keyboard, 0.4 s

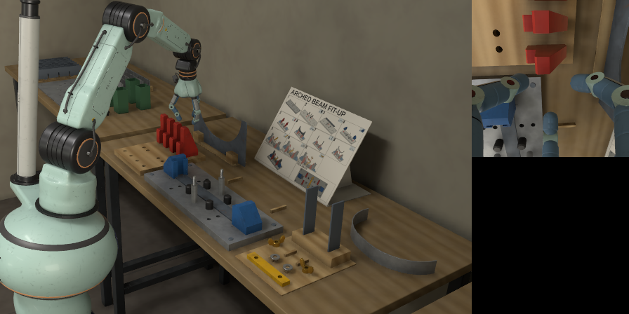R -141 666 1872, 3 99 11, 100 -3 7, 50, tips 0 -34 146, 28 17 146, -29 17 147. Base. Camera 1706, 1 40 92, 100 -4 0

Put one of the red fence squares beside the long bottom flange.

> a13 f17 w14 k1 q25 j1 z3
